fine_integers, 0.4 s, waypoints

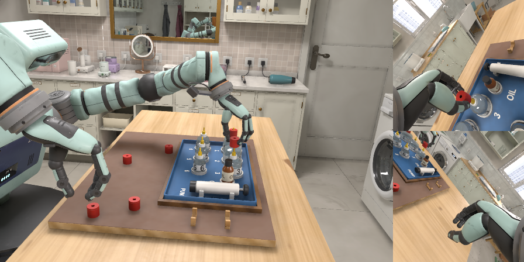R 523 -332 187, 0 0 -100, 97 25 0, 17, tips 12 25 104, 18 54 105, 3 54 105. L 717 92 128, 0 -1 -100, -96 29 0, 18, tips 12 -22 104, 18 -53 105, 3 -52 105. Base. Camera 750 -708 425, -16 93 -33, 98 18 4
52343,-33204,18701,-19210,-24829,-22,1675,1224,2479,10439,1758,5422,10532,332,5407,10481,71703,9171,12811,18649,-25229,52,1821,1235,-2184,10444,1751,-5296,10524,337,-5233,10506,0,0,0

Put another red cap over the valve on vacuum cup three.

52354,-33204,18689,-19212,-24833,-8,1676,1222,2490,10438,1756,5421,10512,334,5413,10478,71739,9113,10518,18369,-24849,423,324,1366,-3481,10136,1696,-4495,10261,359,-4867,10352,-12,-5,-1
